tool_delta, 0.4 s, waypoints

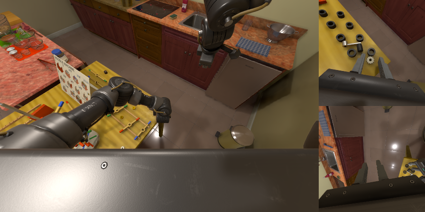R 222 333 431, 29 86 42, -32 49 -81, 26. L 6 711 399, -6 71 70, 100 0 8, 38. Base. Head 0 60. Camera 753, 0 87 50, 100 0 0

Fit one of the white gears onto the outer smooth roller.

R498500499500499500500 L490499519500500500500 B500500500 E500500
